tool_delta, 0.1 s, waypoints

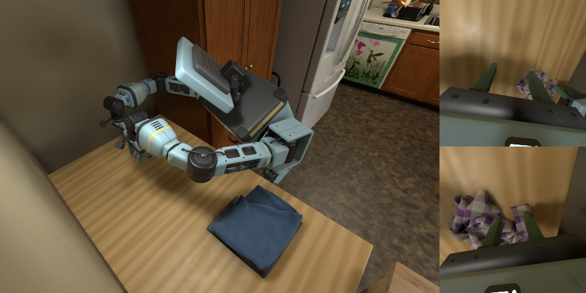R -522 775 899, -1 100 1, -83 -1 56, 41. L -377 679 663, -27 96 4, -72 -23 66, 61. Base. Camera 1644, -1 69 72, 100 2 0

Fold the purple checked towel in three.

R494502530500500504495 L500500500500499500500 B500500500
